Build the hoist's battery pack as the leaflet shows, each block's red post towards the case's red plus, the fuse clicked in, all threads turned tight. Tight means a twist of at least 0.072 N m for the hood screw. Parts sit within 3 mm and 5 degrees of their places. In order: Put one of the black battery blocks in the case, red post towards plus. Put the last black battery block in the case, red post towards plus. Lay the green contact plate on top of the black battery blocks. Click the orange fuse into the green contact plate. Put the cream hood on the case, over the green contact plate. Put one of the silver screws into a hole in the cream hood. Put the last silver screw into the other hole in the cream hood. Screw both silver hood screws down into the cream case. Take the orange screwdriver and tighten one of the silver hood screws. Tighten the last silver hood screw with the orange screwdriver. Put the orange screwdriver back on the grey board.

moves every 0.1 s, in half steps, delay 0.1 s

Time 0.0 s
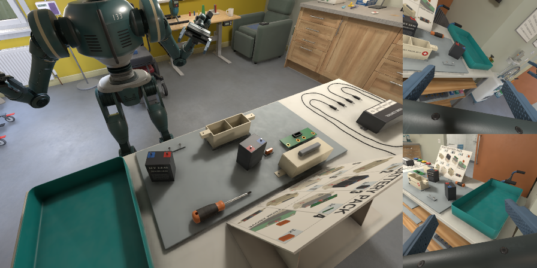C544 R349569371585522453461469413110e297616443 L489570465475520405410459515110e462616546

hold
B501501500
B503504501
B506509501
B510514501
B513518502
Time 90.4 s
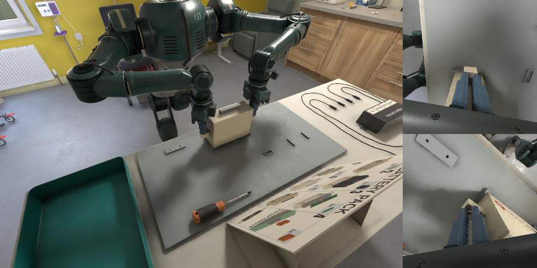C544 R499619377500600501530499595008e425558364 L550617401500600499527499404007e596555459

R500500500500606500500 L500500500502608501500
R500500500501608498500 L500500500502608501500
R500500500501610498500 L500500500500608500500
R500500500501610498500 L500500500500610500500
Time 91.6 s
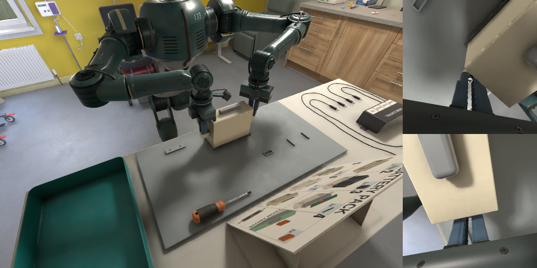C544 R499619377500600501534501406008e424562364 L550617401500600500420500561007e596554459

R500500500502610501500 L500498500502610501500
R500500500502608501500 L500498500502608501500
R500500500501608498500e500498500 L500498500500608500500e500494500
R500500500501610498500 L500498500500608500500
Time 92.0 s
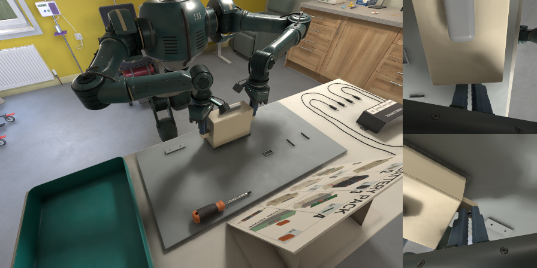C544 R499619377500600501453501412008e424564364 L550617401500600500492501600008e596554459

R500500500500610500500 L500498500502608501500
R500498500500608500500 L500498500502610501500
R500498500500608500500 L500498500502610501500
R500498500501610498500 L500498500500608500500e501494498
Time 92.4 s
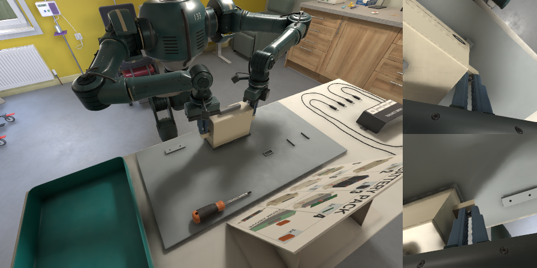C544 R499619377500600501403501475008e424565364 L550617401500600500568501573008e596554459

R500498500501610498500 L500498500500608500500
R500498500503608499500 L500498500500610500500
R500498500502608501500 L500498500500610500500
R500498500500584500500 L500498500502584501500
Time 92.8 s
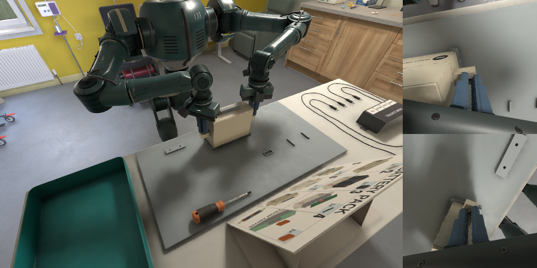C544 R499619377501600501417500555008e424567365 L550617401500600499600500498008e596553459

R500498500500540500500 L500498500500540500500
L500498500500510500500
hold
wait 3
R500496500 L500496500
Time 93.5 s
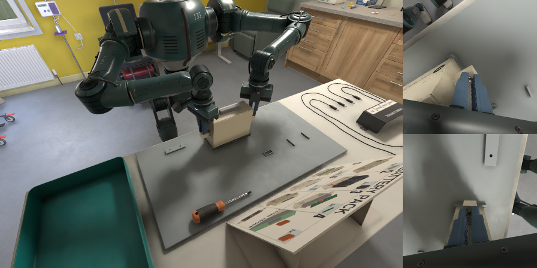C544 R499619377500600501435499576008e424568365 L550617401500600500596500471008e596554459

hold
hold
R500496500500500500510 L500496500500500500510
R500496500500500500506 L500496500500500500506
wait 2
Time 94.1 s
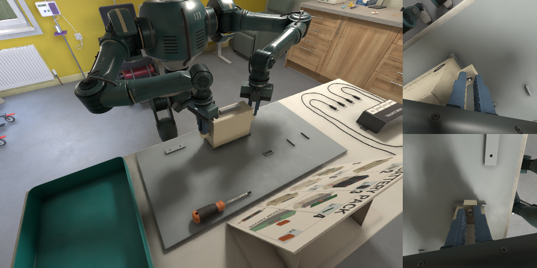C544 R499618377501600501435500576014e424568365 L550616401500600499596500471014e596553459

R500502500500476500500 L500502500500474500500
R500502500500432500500 L500502500500430500500e502498501
R500500500500400500500 L500500500500402500500
R500500500500392500500 L500500500500394500500
